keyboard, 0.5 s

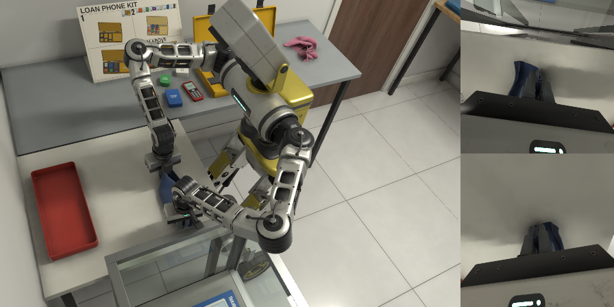R -87 1137 842, 0 100 0, 87 0 50, 8. L -4 1137 648, 0 100 0, -94 0 -34, 8. Base. Camera 1152, 10 76 65, 99 -13 0

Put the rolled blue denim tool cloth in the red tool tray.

R> a2 r9 s1 x1 L> d1 r9 x4
